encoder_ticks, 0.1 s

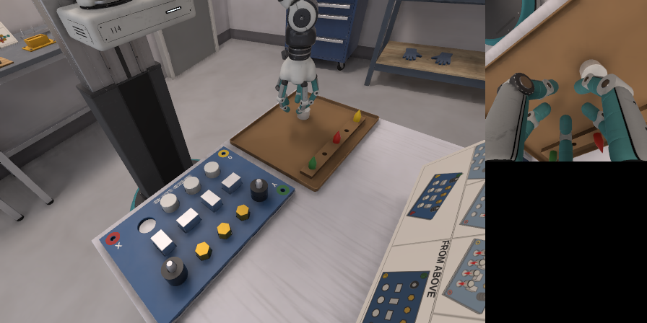R joints -29 51 101 -1 29 27, 523 254 78, 0 -1 -100, 100 4 0, 44, tips 0 -30 147, 29 -9 146, 18 24 147, -18 24 147, -29 -9 147. Torso joints 807. Camera 874 -326 513, -51 48 -71, 74 67 -8
1720,2626,3193,2039,2373,2357,44,0,-30,147,29,-9,146,18,24,147,-18,24,147,-29,-9,147,807

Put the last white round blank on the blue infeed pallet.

1682,2661,3133,2046,2396,2389,44,0,-29,146,29,-9,146,18,24,146,-18,24,147,-29,-10,147,807
